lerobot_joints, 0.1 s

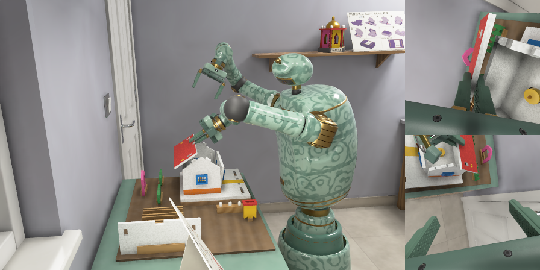R joints 121 59 -59 113 -118 122 99, 467 -242 1201, 47 29 -83, 86 8 51, 110. L joints 122 5 -105 111 82 -108 57, 543 -38 1016, 84 -1 -54, -54 -2 -84, 7. Torso joints 239. Base. Camera 592 1470 1479, -6 -96 -28, -100 7 -3
{"right_j1.pos": 121.2, "right_j2.pos": 59.4, "right_j3.pos": -59.2, "right_j4.pos": 112.9, "right_j5.pos": -117.8, "right_j6.pos": 121.6, "right_j7.pos": 99.2, "right_grip.pos": 100, "left_j1.pos": 121.7, "left_j2.pos": 4.9, "left_j3.pos": -104.7, "left_j4.pos": 111.2, "left_j5.pos": 82.4, "left_j6.pos": -107.5, "left_j7.pos": 56.9, "left_grip.pos": 7, "t1.pos": 238.5, "forward.pos": 0.0, "left.pos": 0.0, "turn_left.pos": 0.0}

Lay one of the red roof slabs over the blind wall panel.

{"right_j1.pos": 121.2, "right_j2.pos": 59.4, "right_j3.pos": -59.2, "right_j4.pos": 112.9, "right_j5.pos": -117.8, "right_j6.pos": 121.6, "right_j7.pos": 99.2, "right_grip.pos": 100, "left_j1.pos": 121.5, "left_j2.pos": 4.6, "left_j3.pos": -105.4, "left_j4.pos": 111.5, "left_j5.pos": 82.8, "left_j6.pos": -108.0, "left_j7.pos": 57.2, "left_grip.pos": 7, "t1.pos": 238.5, "forward.pos": 0.1, "left.pos": 0.0, "turn_left.pos": 0.0}
